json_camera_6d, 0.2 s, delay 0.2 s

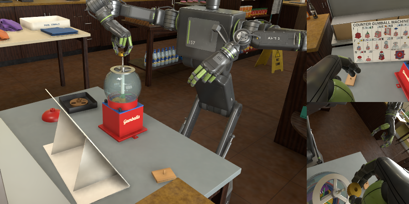R -137 -216 1206, -4 90 43, 96 15 -23, 20, tips 14 28 124, 23 64 125, 6 64 125, -10 43 56, -22 41 51. L 173 -90 1100, -44 63 64, 60 -32 73, 70, tips 15 -5 125, 24 -89 125, 6 -89 125, -10 -41 66, -21 -39 60. Base. Camera 722, 5 -90 -43
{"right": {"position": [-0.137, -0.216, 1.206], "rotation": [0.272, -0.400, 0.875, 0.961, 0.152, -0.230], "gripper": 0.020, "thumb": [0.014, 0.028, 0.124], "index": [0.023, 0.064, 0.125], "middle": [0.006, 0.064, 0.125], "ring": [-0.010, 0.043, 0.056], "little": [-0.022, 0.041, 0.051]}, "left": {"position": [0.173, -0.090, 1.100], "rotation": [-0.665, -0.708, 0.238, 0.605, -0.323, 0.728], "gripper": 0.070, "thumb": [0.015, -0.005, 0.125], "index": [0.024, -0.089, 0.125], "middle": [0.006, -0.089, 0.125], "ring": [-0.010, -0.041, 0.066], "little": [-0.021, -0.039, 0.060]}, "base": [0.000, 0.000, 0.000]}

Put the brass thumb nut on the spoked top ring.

{"right": {"position": [-0.134, -0.217, 1.220], "rotation": [0.272, -0.380, 0.884, 0.961, 0.143, -0.235], "gripper": 0.006, "thumb": [0.017, 0.057, 0.112], "index": [0.022, 0.050, 0.121], "middle": [0.006, 0.048, 0.119], "ring": [-0.010, 0.043, 0.056], "little": [-0.021, 0.041, 0.051]}, "left": {"position": [0.173, -0.090, 1.100], "rotation": [-0.665, -0.708, 0.239, 0.605, -0.322, 0.729], "gripper": 0.069, "thumb": [0.015, -0.005, 0.125], "index": [0.023, -0.088, 0.125], "middle": [0.006, -0.090, 0.125], "ring": [-0.010, -0.041, 0.066], "little": [-0.022, -0.039, 0.060]}, "base": [0.000, 0.000, 0.000]}
